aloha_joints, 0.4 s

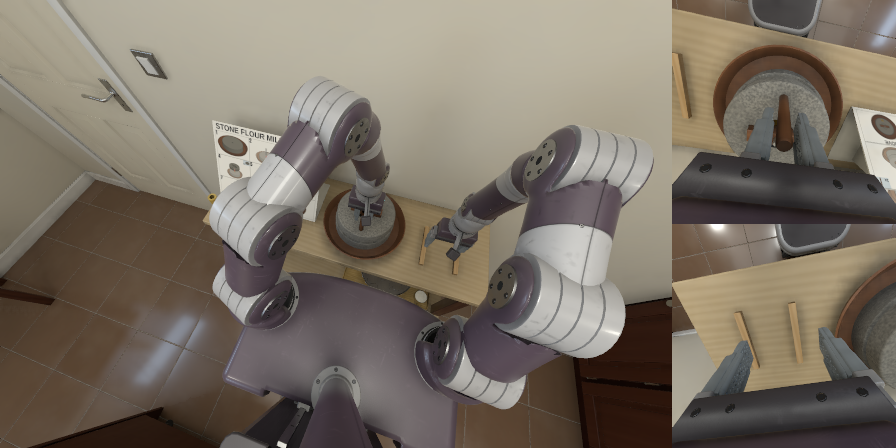R joints 3 23 34 107 0 15 -4, 385 -209 157, 1 0 -100, -1 100 0, 83. L joints -22 24 31 100 0 25 22, 395 51 184, 0 0 -100, 0 100 0, 28. Torso joints 827. Base. Head 17 62. Camera 4 18 864, 44 14 -89, 30 -95 0
[-0.391, 0.419, 0.540, 1.743, -0.001, 0.444, 0.389, 0.30, 0.059, 0.408, 0.595, 1.866, -0.004, 0.266, -0.064, 0.89, 0.827, 0.000, 0.000, 0.000, 0.304, 1.085]

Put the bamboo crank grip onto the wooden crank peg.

[-0.390, 0.404, 0.532, 1.749, -0.001, 0.460, 0.388, 0.30, 0.059, 0.408, 0.595, 1.866, -0.004, 0.265, -0.064, 0.89, 0.827, 0.000, 0.000, 0.000, 0.304, 1.085]
